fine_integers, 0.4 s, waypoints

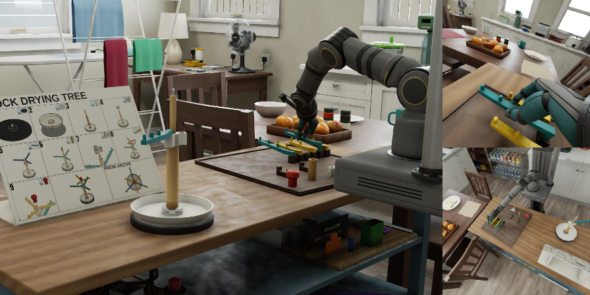R 623 -269 62, 46 -4 -89, -9 -100 0, 1, tips 14 29 104, 16 48 106, 5 37 56. Base. Camera -715 1465 495, 69 -70 -21, -71 -70 2
62265,-26946,6185,30264,-1337,7358,73,1381,2873,10440,1639,4761,10555,532,3652,5584,0,0,0

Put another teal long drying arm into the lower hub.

62292,-27003,10779,30338,-1362,7285,11,1477,4498,9803,1658,3177,9834,532,3651,5384,3,-7,0
